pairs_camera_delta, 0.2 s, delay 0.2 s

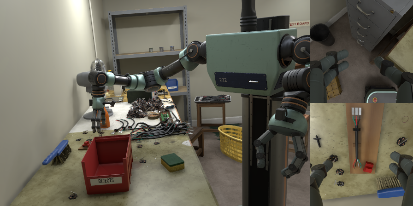R -268 111 1329, 0 97 23, -9 23 -97, 105, tips 0 -62 146, 12 60 147, -12 60 147. L 296 158 673, -37 92 -15, -67 -15 73, 47, tips 0 33 145, 12 -31 146, -12 -31 146. Base. Camera 502, -7 -97 -23

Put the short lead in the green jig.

R: position x=+23 y=+25 z=+15 rotation rx=+0.4 ry=+4.6 rz=-2.7 grip=-28 thumb thumb_x=+0 thumb_y=+11 thumb_z=+0 index index_x=+0 index_y=-18 index_z=-4 middle middle_x=+0 middle_y=-18 middle_z=-3 | L: position x=+0 y=+0 z=+0 rotation rx=+0.0 ry=+0.0 rz=+0.1 thumb thumb_x=+0 thumb_y=+0 thumb_z=+0 index index_x=+0 index_y=+0 index_z=+0 middle middle_x=+0 middle_y=+0 middle_z=+0 | base forward=+0 left=+0 turn_left=+0.0
